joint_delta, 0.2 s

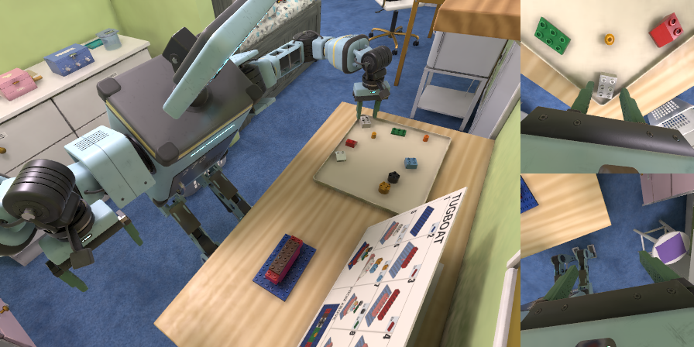R joints 48 102 25 131 125 -109 48, 301 -378 224, 0 0 -100, 0 -100 0, 110. L joints 145 97 -104 111 -90 96 -37, 382 538 52, 1 -1 -100, -78 -63 0, 47. Torso joints 283. Base. Camera 743 -357 718, -52 47 -71, 75 66 -11

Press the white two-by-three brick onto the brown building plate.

L499502502495500500499500 B500500500
